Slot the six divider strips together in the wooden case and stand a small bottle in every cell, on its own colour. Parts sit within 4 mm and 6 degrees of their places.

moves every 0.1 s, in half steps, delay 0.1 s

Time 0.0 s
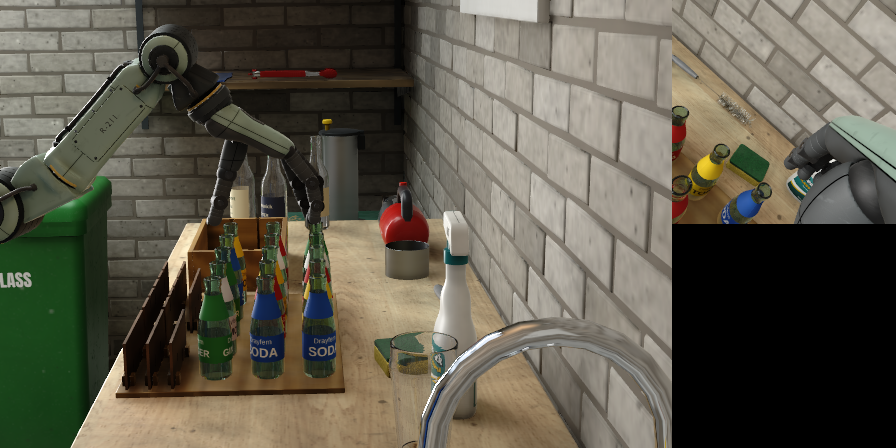C512 R474575619500600500598500517115t519487648i527625649m505626650r484626645e379572622

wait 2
Ri501500500m501500500r500488501
Ri502500500m502500500r500451492
Ri503500500m502500500r502429465
Rm502500500r503439437
Rr503470444
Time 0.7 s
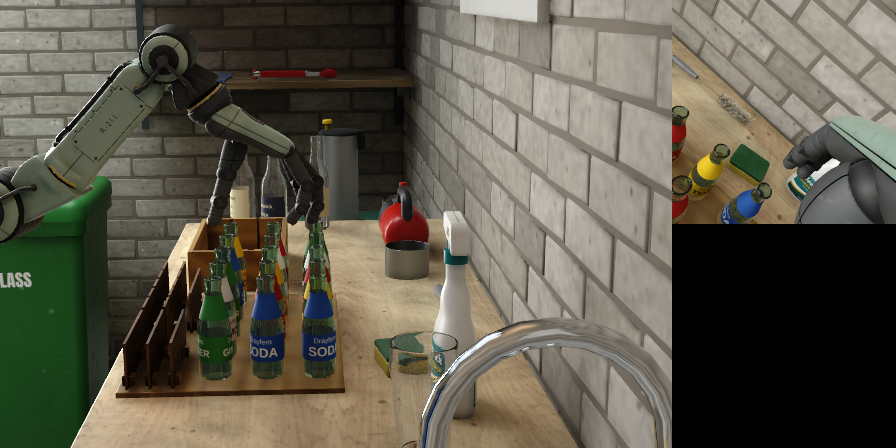C512 R474575619500600500598500517115t519487648i529625649m506626650r483594644e379572622

Rr501494468
hold
Ri500499500
R486500490499504498500t500504501i500494501m500496500
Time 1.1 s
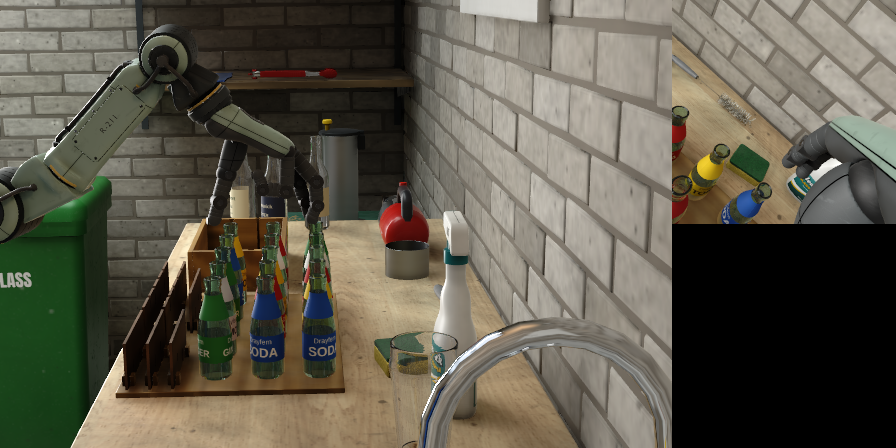C512 R474575619500600500598500517115t519487647i530625649m508626650r486548581e379572622

R468500475498512497500t500507501i500491501m500493500
R446502458498522497500t500510501i500489500m500490500
R426504442497528495500t500510500i500489500m500489500
R415506435497532492500t500510500i500489500m500489500
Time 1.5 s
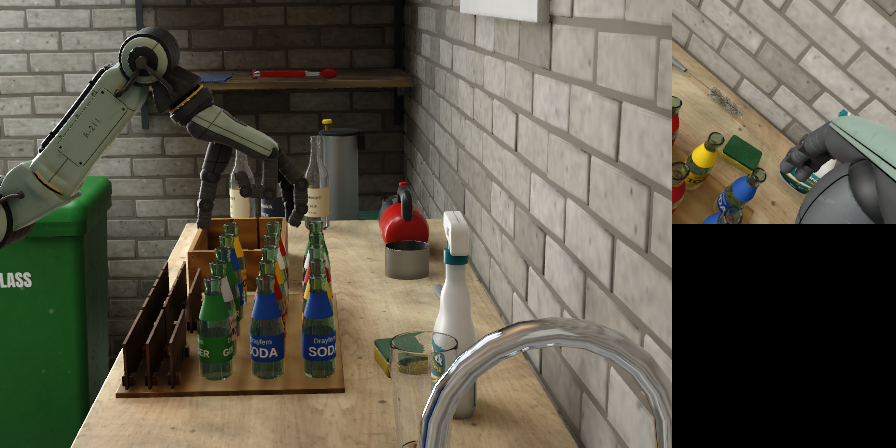C512 R467576614502600499600498508104t520494649i530615650m508619650r486548580e374576621

R414506434496532493500t500511500i501490500m500489500
R414506434494532494500t500511500i500489500m500489500
R415506433496534493500t500512500i500489500m500489500
R416508434496534493500t500511500i500489500m500489500
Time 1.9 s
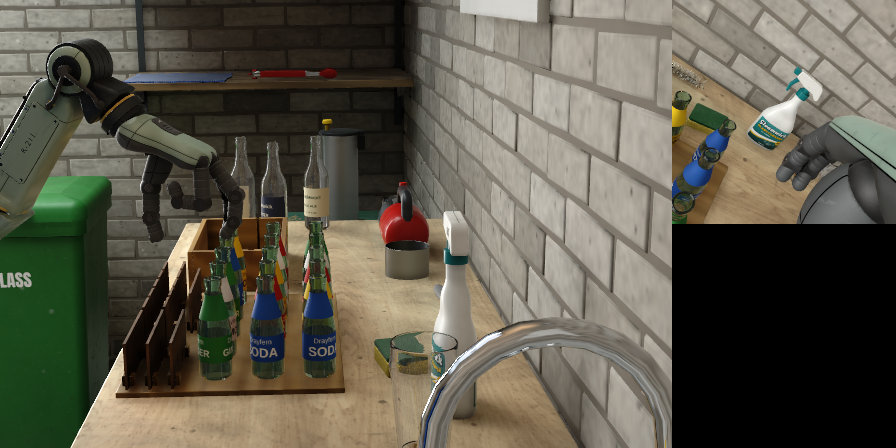C512 R449577599508600495598491484077t520507649i531602650m508605650r486548580e358585620

R415508435495532496500t500510500i500489500m500489500
R414506434495532496500t500510500i500489500m500489500
R415506433496534493500t500509500i500489500m500489500
R415506433496534493500t500509500i500489500m500489500
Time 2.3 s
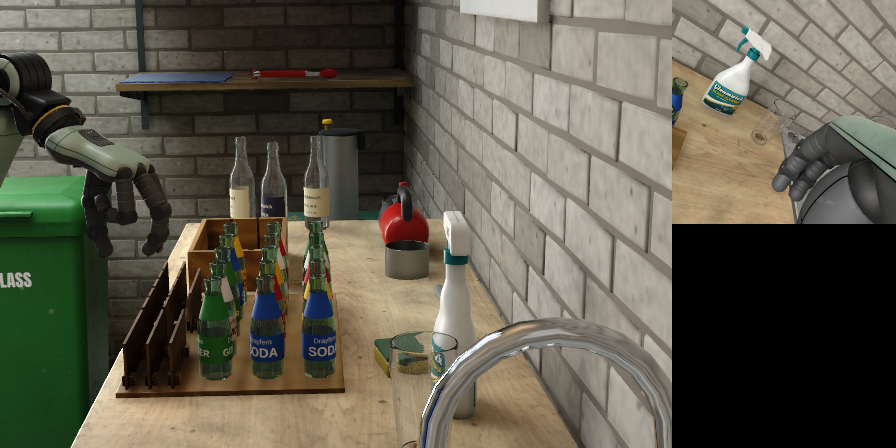C512 R430578584512599490591485460051t520520649i531588650m508591650r486548580e343591621

R415506433494534494500t500510500i500489500m500488500
R415506433494534494500t500510500i500494500m500488500
R416508434494532494500t500511500i500494500m500495500
R416508434494532494500t500509500m500495500
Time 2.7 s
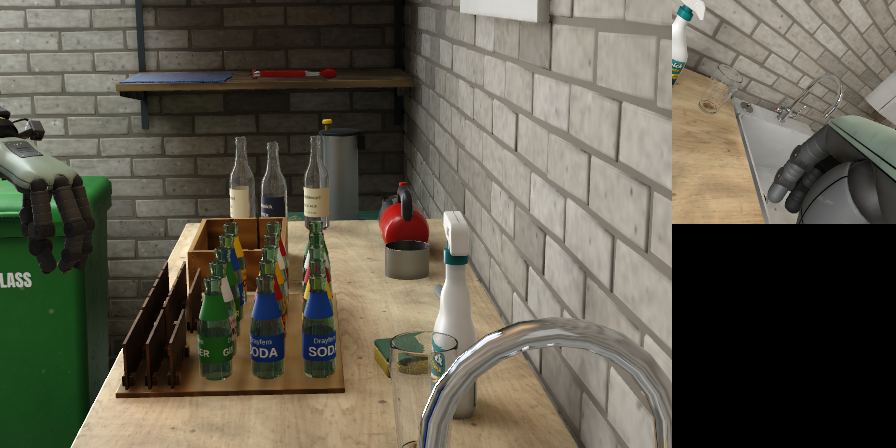C512 R411579569515598484576478439026t520531649i531575650m508577650r486548580e330594625

R415508433496534493500t500504499i500495499m500497499r500500499
R416508434496534493500t501515495i499491497m500489496r500500497
R416508434494534494500t500502500i500500499m500499500r501500500
R435518449495528496500t500506498i500498499m500498499r500500499
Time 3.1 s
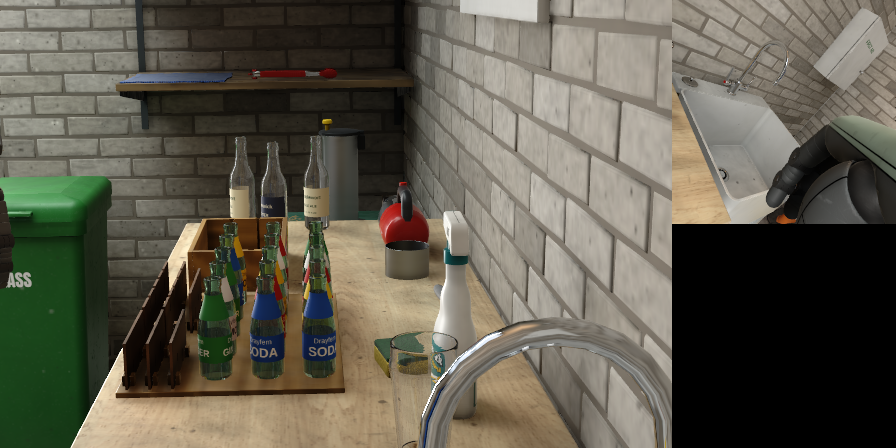C512 R392581554515596478558473423009t520541648i530569649m508571649r486549579e320596630

R462532469496520498500t501510497i499496499m500497499r500501497
R484530486497512499500t500497501i500503501m500501501r500500501
R498516497t500501500i500501500m500499500r500500499
R502504499t499490503i501505502m500505502r500499503
